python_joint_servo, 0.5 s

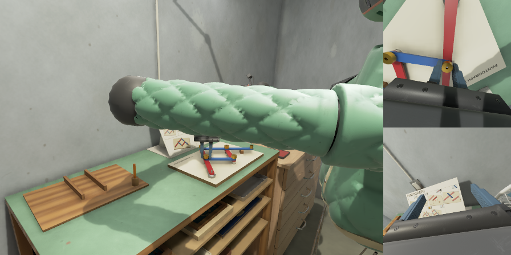R joints -28 56 47 127 49 -34 -146, 624 -668 1182, 100 -3 -7, -5 -97 -23, 110. L joints 93 4 -103 101 -90 77 -154, 602 -250 936, 0 0 -100, 95 33 0, 24. Torso joints 688. Camera 308 676 1345, 35 -89 -28, -93 -37 0
right.servo_j([-0.489, 0.986, 0.819, 2.211, 0.853, -0.593, -2.543])
right.gripper.move(0.110)
left.servo_j([1.629, 0.068, -1.794, 1.760, -1.564, 1.343, -2.695])
left.gripper.move(0.024)
torso.move(0.688)

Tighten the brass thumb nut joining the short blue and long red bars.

right.servo_j([-0.488, 0.989, 0.822, 2.211, 0.855, -0.596, -2.542])
left.servo_j([1.647, 0.064, -1.806, 1.758, -1.543, 1.332, -1.810])
left.gripper.move(0.039)
torso.move(0.686)
